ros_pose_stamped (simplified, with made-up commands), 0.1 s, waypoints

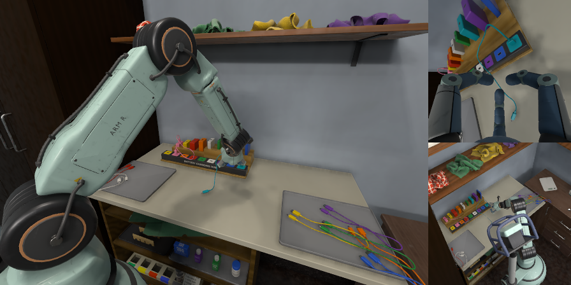R 597 -135 131, 67 27 -69, -60 -34 -72, 24, tips 0 -20 132, 17 10 133, -17 10 133. Base. Camera -144 -360 551, 85 35 -40, 38 -93 0
pose: {position: {x: 0.5967, y: -0.1352, z: 0.1308}, orientation: {x: -0.784, y: 0.480, z: -0.236, w: 0.315}}
gripper: {position: 0.0239}
thumb: {thumb_x: 0.0000, thumb_y: -0.0199, thumb_z: 0.1322}
index: {index_x: 0.0173, index_y: 0.0102, index_z: 0.1327}
middle: {middle_x: -0.0173, middle_y: 0.0097, middle_z: 0.1326}
base: {forward: 0.0000, left: 0.0000, turn_left: 0.000}

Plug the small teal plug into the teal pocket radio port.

pose: {position: {x: 0.5759, y: -0.1170, z: 0.1238}, orientation: {x: -0.828, y: 0.463, z: -0.148, w: 0.278}}
gripper: {position: 0.0237}
thumb: {thumb_x: 0.0000, thumb_y: -0.0200, thumb_z: 0.1322}
index: {index_x: 0.0174, index_y: 0.0102, index_z: 0.1326}
middle: {middle_x: -0.0174, middle_y: 0.0097, middle_z: 0.1325}
base: {forward: 0.0000, left: -0.0001, turn_left: 0.000}
